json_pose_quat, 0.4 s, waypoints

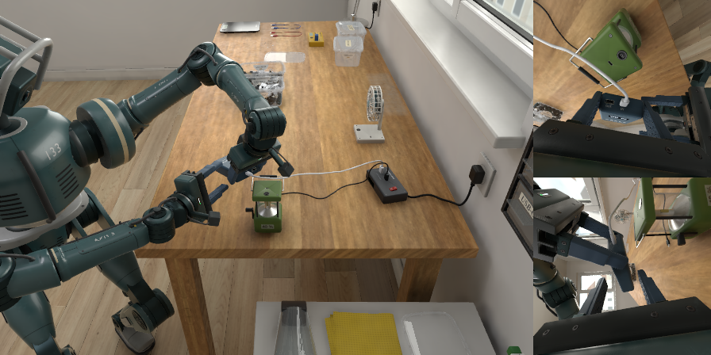R 352 340 153, -27 96 -6, 21 0 -98, 54. L 389 391 159, -48 7 -87, -11 -99 -2, 68. Camera 1038 -124 761, -60 53 -60, 69 73 -3
{"right": {"position": [0.352, 0.340, 0.153], "rotation": [0.685, -0.708, -0.170, 0.023], "gripper": 0.054}, "left": {"position": [0.389, 0.391, 0.159], "rotation": [0.024, -0.966, 0.051, 0.252], "gripper": 0.068}}

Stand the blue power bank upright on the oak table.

{"right": {"position": [0.355, 0.327, 0.154], "rotation": [0.685, -0.707, -0.172, 0.024]}, "left": {"position": [0.382, 0.516, 0.188], "rotation": [0.015, -0.998, 0.042, 0.044], "gripper": 0.058}}
